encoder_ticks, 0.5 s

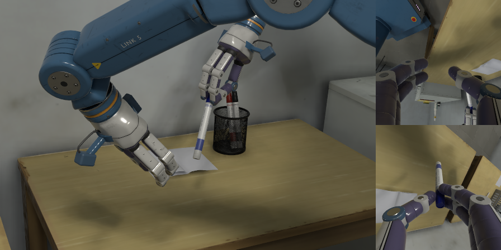R joints 140 15 98 37 -34 -113, 616 -197 967, 28 47 -84, 24 81 53, 4, tips 0 -11 145, 12 9 146, -12 11 147. L joints 111 -2 50 32 -82 142, 621 91 931, -32 -51 -80, 87 -49 -3, 30, tips 0 24 146, 12 -23 146, -12 -23 146. Torso joints 711. Camera 299 863 1330, 31 -88 -36, -94 -34 4
3636,2222,3161,2471,1664,764,4,0,-11,145,12,9,146,-12,11,147,3311,2029,2619,2410,1116,3661,30,0,24,146,12,-23,146,-12,-23,146,711

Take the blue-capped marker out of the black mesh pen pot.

3613,1983,3225,2828,1682,774,0,0,-6,143,12,5,145,-12,5,145,3300,2024,2713,2564,1191,3775,30,0,24,145,12,-23,146,-12,-23,146,711
